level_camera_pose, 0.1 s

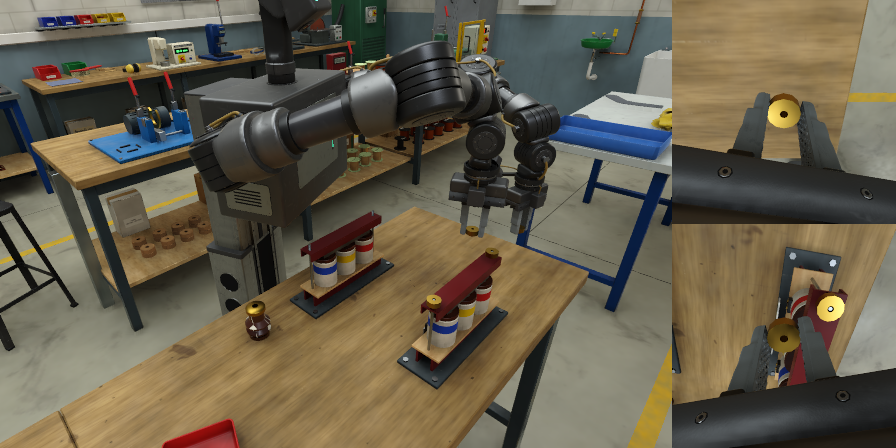R 285 474 792, 0 100 0, 92 0 -39, 27. L 476 581 975, 1 100 -1, 85 0 52, 27. Base. Camera 695, -2 49 87, 100 3 0
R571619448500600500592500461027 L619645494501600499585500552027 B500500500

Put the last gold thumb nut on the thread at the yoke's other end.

R571619448500600500592499461013 L617643496500600500579500562013
